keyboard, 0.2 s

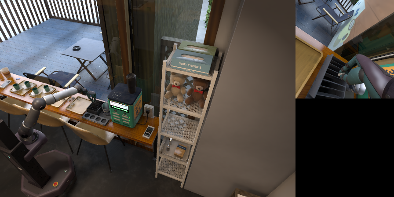R -556 1343 1407, 13 98 -15, 54 5 84, 0, tips 14 38 125, 24 48 125, 6 50 125, -10 43 56, -22 42 51. Base. Camera 1474, 0 68 73, 100 0 0

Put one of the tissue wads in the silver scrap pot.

> d51 r1 s15 k1 l1
